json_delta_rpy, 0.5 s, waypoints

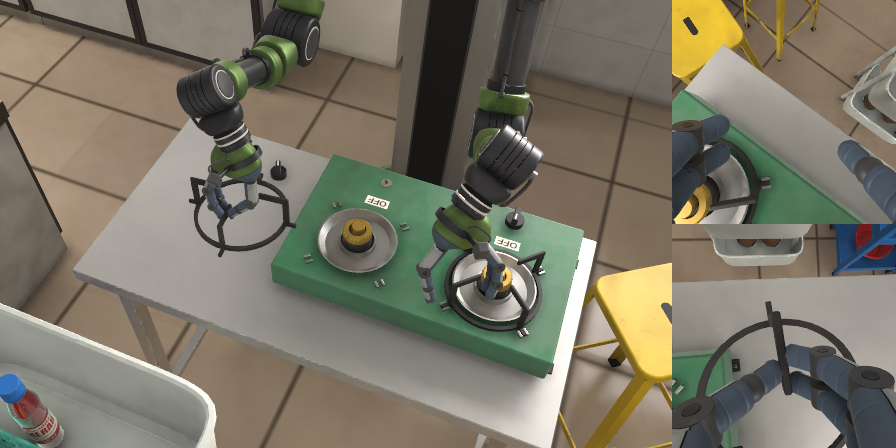R 702 16 212, 29 -5 -96, 31 -94 14, 0, tips 0 -8 144, 12 8 146, -12 8 147. L 602 450 253, 28 32 -91, 75 -66 0, 79, tips 0 49 145, 12 -47 147, -12 -47 146. Base. Camera 1209 673 1211, -48 -38 -79, -63 77 1

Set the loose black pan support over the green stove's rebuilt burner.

{"right": {"position": {"x": -107.7, "y": 167.0, "z": 36.7}, "rotation": {"roll": 0.0, "pitch": -0.6, "yaw": 28.6}, "thumb": {"thumb_x": 0.0, "thumb_y": 32.1, "thumb_z": -22.0}, "index": {"index_x": 0.0, "index_y": -27.0, "index_z": -15.7}, "middle": {"middle_x": 0.0, "middle_y": -29.9, "middle_z": -18.9}}, "left": {"position": {"x": -0.2, "y": 0.0, "z": 0.0}, "grip": 0.63, "thumb": {"thumb_x": 0.0, "thumb_y": 0.3, "thumb_z": 0.0}, "index": {"index_x": 0.0, "index_y": -0.6, "index_z": -0.2}, "middle": {"middle_x": 0.0, "middle_y": 0.1, "middle_z": 0.0}}}
